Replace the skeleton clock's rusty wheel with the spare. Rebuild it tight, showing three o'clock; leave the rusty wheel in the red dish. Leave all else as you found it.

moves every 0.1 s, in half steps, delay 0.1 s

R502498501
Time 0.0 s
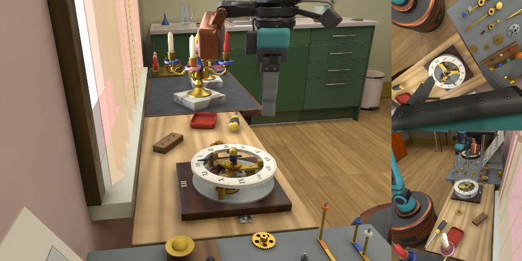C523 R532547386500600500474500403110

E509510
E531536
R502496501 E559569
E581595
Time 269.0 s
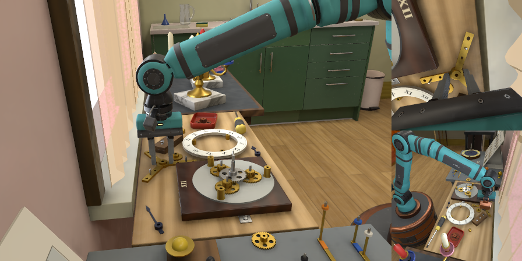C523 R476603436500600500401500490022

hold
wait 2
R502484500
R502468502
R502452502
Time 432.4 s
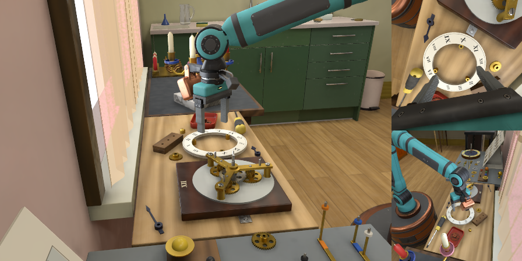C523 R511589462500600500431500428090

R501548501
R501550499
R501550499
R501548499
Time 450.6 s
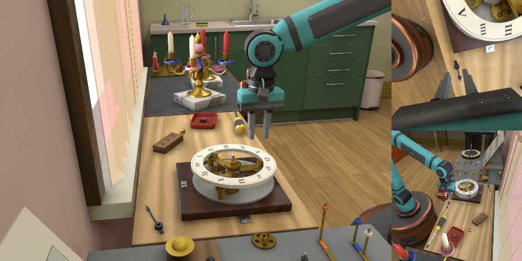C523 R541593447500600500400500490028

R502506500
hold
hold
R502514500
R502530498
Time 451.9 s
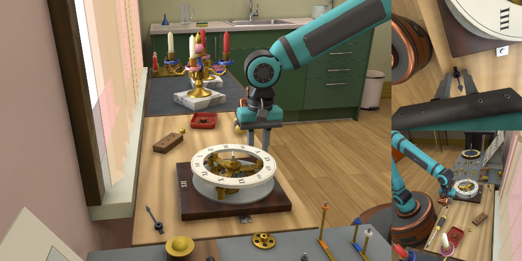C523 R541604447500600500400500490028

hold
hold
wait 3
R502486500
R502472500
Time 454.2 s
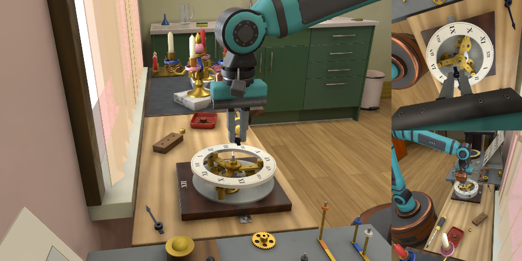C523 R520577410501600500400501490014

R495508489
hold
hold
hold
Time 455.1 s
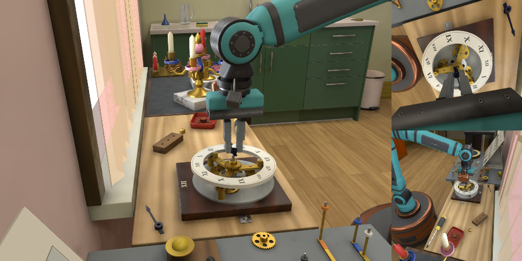C523 R519581407500600500400500490014

hold
hold
hold
R502508500
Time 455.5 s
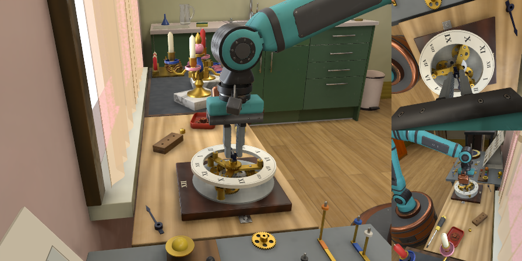C523 R519584407500600500400500490014

R502514500
R502520500
R502518500
R502506500
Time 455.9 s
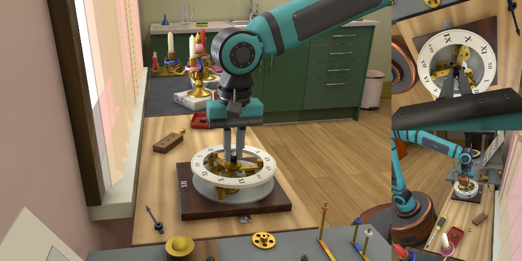C523 R519586407500600500400500490014

R502500500
R502498500
hold
hold
R502498500500500500513
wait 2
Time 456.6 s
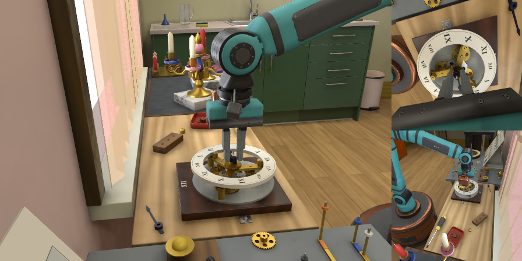C523 R519586407500600500400500490027

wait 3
R502486502
R502476502
R502464502
R500460498
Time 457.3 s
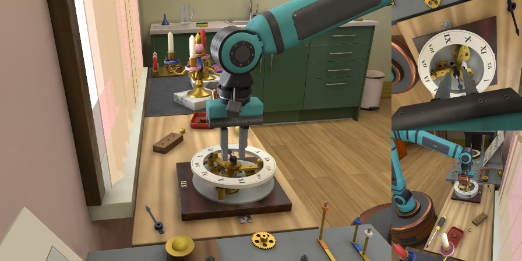C523 R519584407500600500400500490027

R482462482500496500500
R458468462500490500500
R428480440500484500500
R412490427500480500500
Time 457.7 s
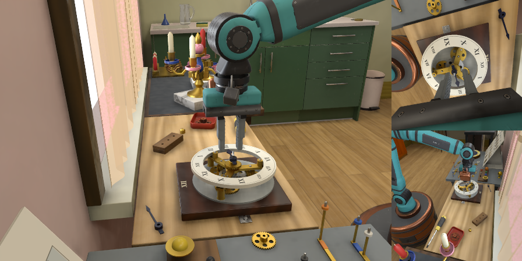C523 R516578405500600500401500488027

R401494418500480500500
R400498415498478500500
R400504415498478502500
R403514418498478501500
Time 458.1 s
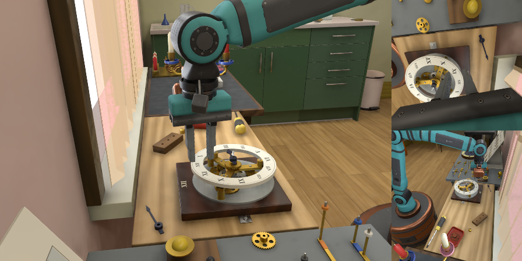C523 R496577389500600500404500474027

R418536430499480502500
R434556445500482500500
R460566464500486500500
R478564480499488502500
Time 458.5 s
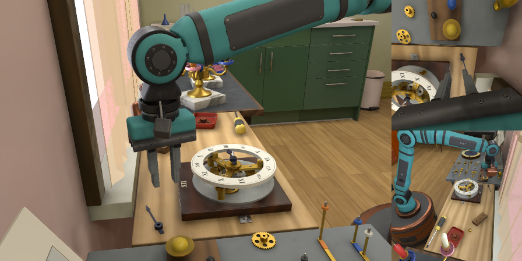C523 R482585376500600500408501462027

R492552492499492502500
R499538497499494502500
R500520500
hold
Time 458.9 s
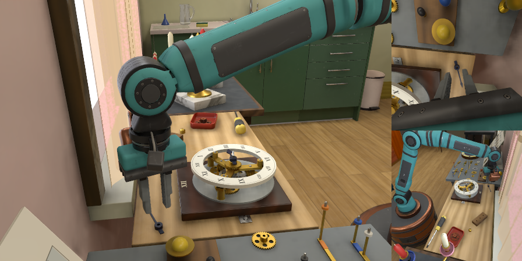C523 R480594374500600500409500458027

hold
R504496502
hold
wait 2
R502512501
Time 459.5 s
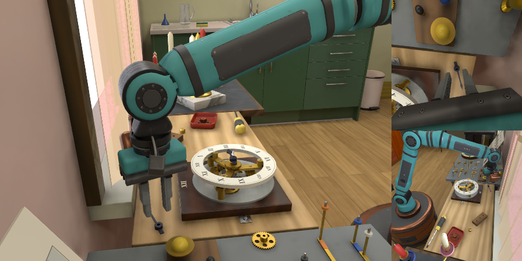C523 R480595374500600500410500457027

R502528501
R502542501
R502542501
R502530501
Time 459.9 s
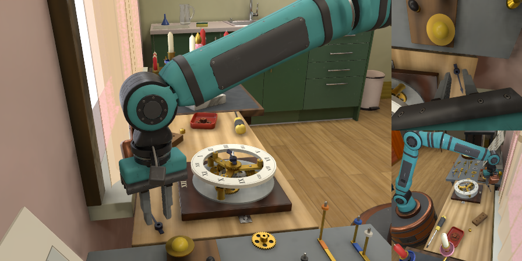C523 R480601374500600500410500457027

R502516501
hold
hold
hold
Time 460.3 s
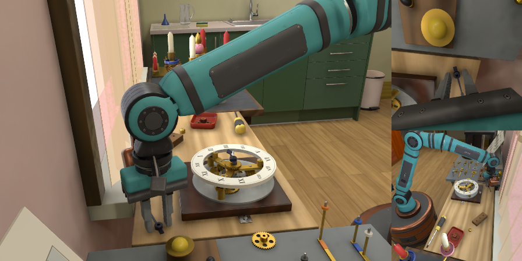C523 R480604374500600500410500457027

R502498501500498500473
hold
hold
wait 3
R502484501
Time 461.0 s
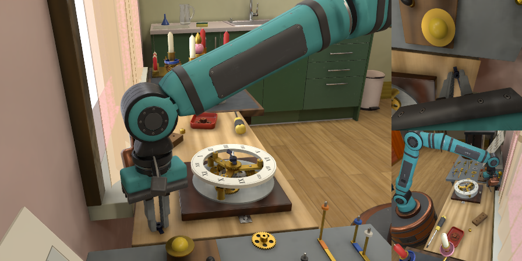C523 R480604374500600500410500456014

R502472501
R502458501
R504450502
R503438504500496500500
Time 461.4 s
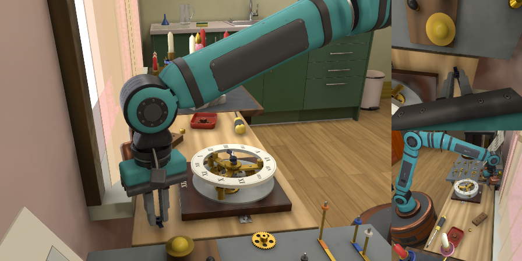C523 R480599374500600500410500456014

R508426506500490500500
R521412517500478500500
R536406530500466500500
R558416548500454500500
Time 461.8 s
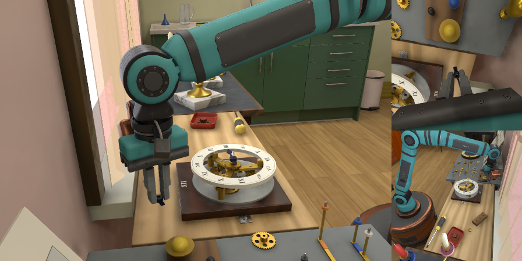C523 R482584377500600500416500446014

R574440562500446500500
R588466573500438500500
R592484577500432500500
R593494578500426500500
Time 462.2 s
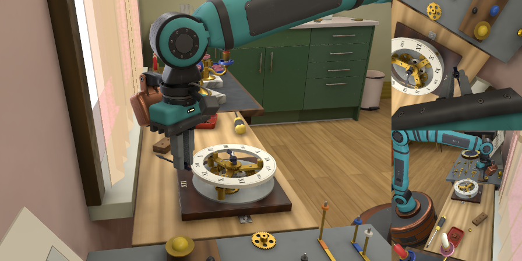C523 R497576389500600500441500419014

R591498577500424500500
R583498570500426500500
R575500562500432500500
R562500551500440500500
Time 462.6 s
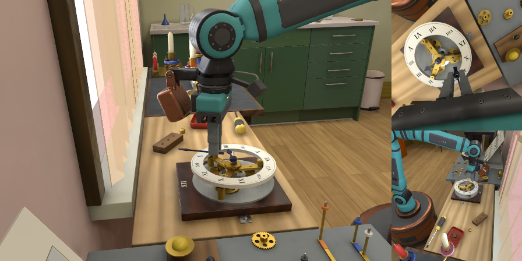C523 R510576400499600500478500402014

R550502542500450500500
R534506529500464500500
R522510518502476498500
R512506509
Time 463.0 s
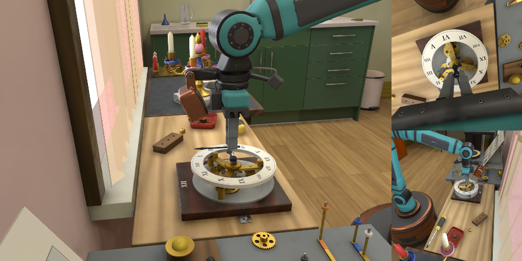C523 R518578407500600500509500400014

R506502504500496500500
hold
hold
R502498500500500500500
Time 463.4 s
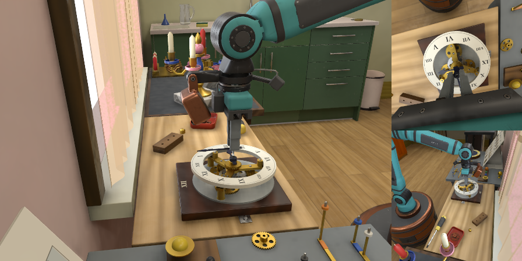C523 R519579408500600500510500401014

hold
R502508500
R504518502
R504526502
R502526502
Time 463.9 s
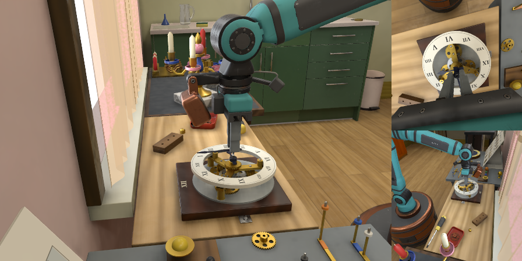C523 R519581408500600500510500401014

R502516500
hold
R502500500
hold
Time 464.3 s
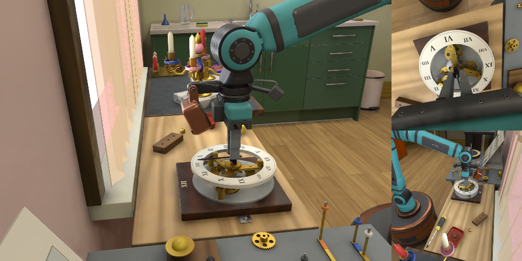C523 R519584408500600500510500401014

hold
R502500502500500500513
hold
hold
R502496500
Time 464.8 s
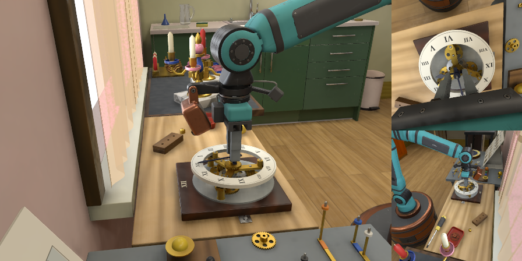C523 R519584407500600500510500401027

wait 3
R502480502
R501464506500496500500
R493456527500480500500
R482464554500460500500
